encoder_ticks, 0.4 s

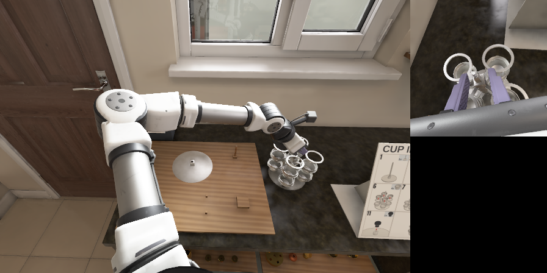R joints -15 104 101 110 86 31 -8, 613 -452 161, 2 -71 -71, -100 -3 -1, 32. Torso joints 643. Base. Head -15 43. Camera 250 -22 640, 71 -19 -68, -26 -97 0
1880,3233,3196,3298,3028,2395,1957,32,643,0,0,2048,1876,2537

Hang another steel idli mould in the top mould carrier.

1798,3254,3146,3347,2964,2436,2013,32,643,0,0,2048,1876,2537
